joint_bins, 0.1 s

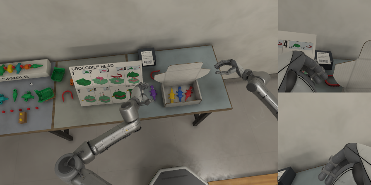R joints 37 54 -32 90 81 -32 52, 774 -275 188, 16 85 -50, 98 -18 0, 25, tips 15 30 134, 24 71 136, 7 71 136, -11 72 131. L joints 52 68 -64 121 33 -43 111, 661 160 217, 13 -65 -75, -98 -20 0, 71, tips 11 -6 134, 25 -94 136, 6 -94 135, -11 -94 131. Torso joints 718. Base. Camera 253 255 1209, 39 -3 -92, -13 -99 -2

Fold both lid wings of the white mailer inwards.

128 128 127 129 125 128 132 61 128 128 128 128 128 128 128 128 128 128 128 128 145 119 121 114 143 119 112 129 128 125 128 128 130 128 128 130 128 128 131 128 128 128 128 128
